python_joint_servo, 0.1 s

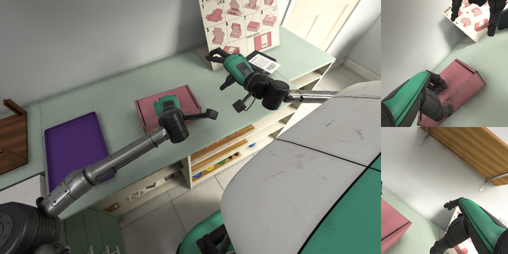R joints 55 74 -52 139 -1 -55 80, 537 -187 1055, 74 8 -67, 67 7 74, 96, tips 15 -12 123, 24 104 125, 6 106 126, -10 40 68, -21 39 63. L joints 97 39 -91 122 36 -73 76, 511 6 969, 28 -5 -96, -92 27 -28, 43, tips 15 -18 124, 21 -75 125, 3 -77 126, -13 -72 122, -27 -73 109. Torso joints 225. Base. Camera 144 133 1464, 49 -26 -83, -50 -86 -3
right.servo_j([0.958, 1.291, -0.912, 2.424, -0.015, -0.968, 1.404])
right.gripper.move(0.096)
right.move_thumb(0.015, -0.012, 0.123)
right.move_index(0.024, 0.104, 0.125)
right.move_middle(0.006, 0.106, 0.126)
right.move_ring(-0.010, 0.040, 0.068)
right.move_little(-0.021, 0.039, 0.063)
left.servo_j([1.689, 0.673, -1.586, 2.130, 0.633, -1.274, 1.324])
left.gripper.move(0.043)
left.move_thumb(0.015, -0.018, 0.124)
left.move_index(0.021, -0.075, 0.125)
left.move_middle(0.003, -0.077, 0.126)
left.move_ring(-0.013, -0.072, 0.122)
left.move_little(-0.027, -0.073, 0.109)
torso.move(0.225)
base.move(0.000, 0.000, 0.000)

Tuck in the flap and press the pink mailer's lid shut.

right.servo_j([0.939, 1.367, -0.896, 2.431, -0.012, -0.896, 1.445])
right.gripper.move(0.094)
right.move_thumb(0.015, -0.008, 0.124)
right.move_index(0.024, 0.099, 0.125)
right.move_middle(0.006, 0.101, 0.125)
right.move_ring(-0.010, 0.040, 0.066)
right.move_little(-0.021, 0.039, 0.060)
left.servo_j([1.696, 0.673, -1.578, 2.132, 0.649, -1.282, 1.317])
left.gripper.move(0.042)
left.move_thumb(0.016, -0.018, 0.124)
left.move_index(0.021, -0.076, 0.125)
left.move_middle(0.003, -0.075, 0.126)
left.move_little(-0.027, -0.074, 0.109)
